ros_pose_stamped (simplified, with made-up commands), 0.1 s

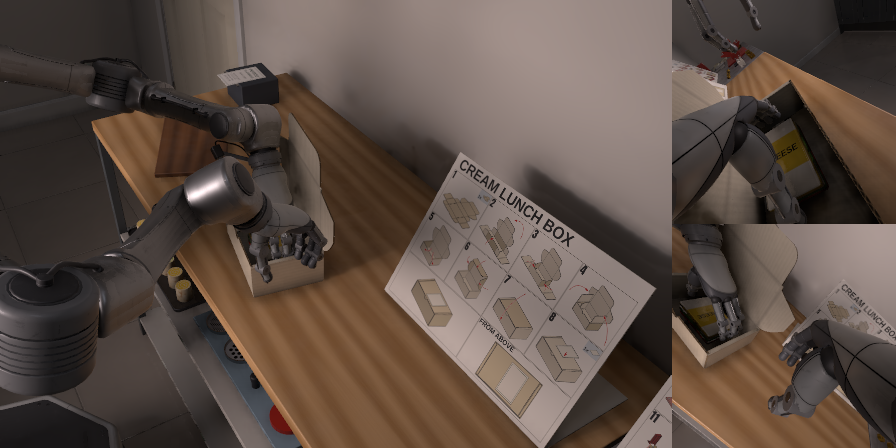R 632 -248 166, 0 0 -100, 93 36 0, 57, tips 13 14 134, 25 87 136, 6 87 136, -11 87 131. L 658 -27 42, -4 -3 -100, -6 100 -2, 104, tips 7 24 126, 25 -127 126, 7 -127 126, -11 -128 123. Base. Camera 418 -1110 920, 26 75 -60, 94 -33 0
right_pose: {position: {x: 0.6315, y: -0.2484, z: 0.1663}, orientation: {x: 0.565, y: 0.825, z: 0.001, w: 0.002}}
right_gripper: {position: 0.0568}
right_thumb: {thumb_x: 0.0126, thumb_y: 0.0142, thumb_z: 0.1338}
right_index: {index_x: 0.0246, index_y: 0.0873, index_z: 0.1356}
right_middle: {middle_x: 0.0063, middle_y: 0.0869, middle_z: 0.1356}
right_ring: {ring_x: -0.0115, ring_y: 0.0873, ring_z: 0.1314}
left_pose: {position: {x: 0.6581, y: -0.0269, z: 0.0418}, orientation: {x: 0.030, y: -0.999, z: 0.013, w: 0.018}}
left_gripper: {position: 0.1037}
left_thumb: {thumb_x: 0.0070, thumb_y: 0.0245, thumb_z: 0.1262}
left_index: {index_x: 0.0252, index_y: -0.1265, index_z: 0.1259}
left_middle: {middle_x: 0.0067, middle_y: -0.1272, middle_z: 0.1263}
left_ring: {ring_x: -0.0109, ring_y: -0.1277, ring_z: 0.1227}
base: {forward: 0.0000, left: 0.0000, turn_left: 0.000}

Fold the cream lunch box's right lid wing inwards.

right_pose: {position: {x: 0.6703, y: -0.2346, z: 0.1536}, orientation: {x: 0.569, y: 0.822, z: 0.001, w: 0.001}}
right_gripper: {position: 0.0564}
right_thumb: {thumb_x: 0.0127, thumb_y: 0.0148, thumb_z: 0.1346}
right_index: {index_x: 0.0246, index_y: 0.0875, index_z: 0.1356}
right_middle: {middle_x: 0.0063, middle_y: 0.0870, middle_z: 0.1356}
right_ring: {ring_x: -0.0115, ring_y: 0.0875, ring_z: 0.1315}
left_pose: {position: {x: 0.6539, y: -0.0228, z: 0.0583}, orientation: {x: 0.086, y: -0.996, z: 0.005, w: 0.005}}
left_thumb: {thumb_x: 0.0081, thumb_y: 0.0179, thumb_z: 0.1293}
left_index: {index_x: 0.0252, index_y: -0.1199, index_z: 0.1310}
left_middle: {middle_x: 0.0068, middle_y: -0.1200, middle_z: 0.1313}
left_ring: {ring_x: -0.0109, ring_y: -0.1200, ring_z: 0.1278}
